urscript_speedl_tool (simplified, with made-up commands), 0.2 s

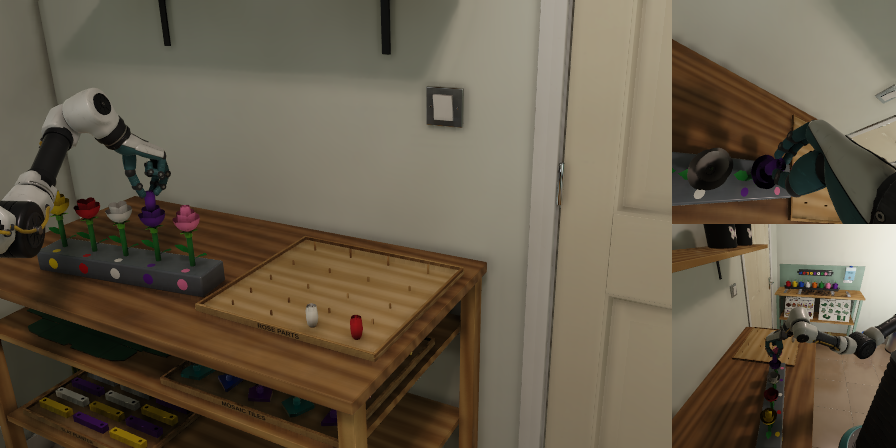R -426 479 1466, 0 100 0, 74 0 68, 12, tips 15 32 124, 24 59 125, 7 60 125, -10 42 58, -21 41 52. Base. Camera 693, -2 37 93, 100 5 0

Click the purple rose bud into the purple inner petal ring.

speedl(in_tool([-0.001, 0.001, 0.028, 0.00, 0.00, 0.00]), a=5)
rq_move(255)
set_thumb([0.000, 0.000, 0.000])
set_index([0.000, 0.000, 0.000])
set_middle([0.000, 0.000, 0.000])
set_ring([0.000, 0.000, 0.000])
set_little([0.000, 0.000, 0.000])
set_base([0.000, 0.000, 0.00])
